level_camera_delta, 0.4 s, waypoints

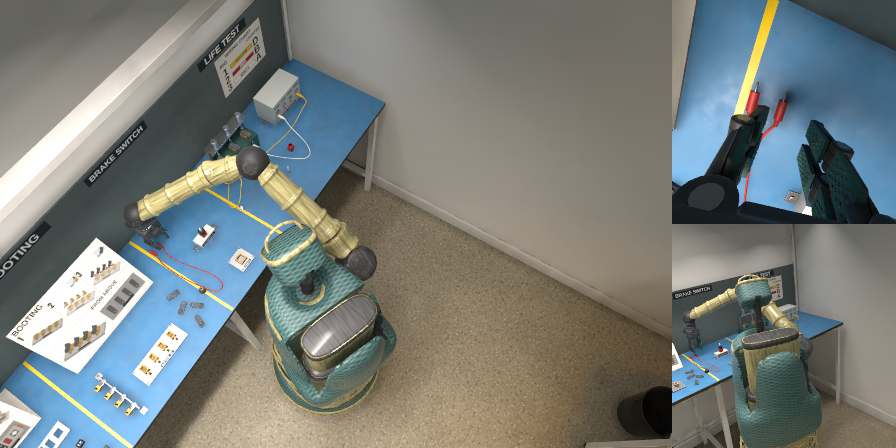R -744 1783 783, 0 100 0, 46 0 89, 44. Base. Camera 1847, -1 90 43, 100 1 0

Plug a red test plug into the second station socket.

R498533492500503499477
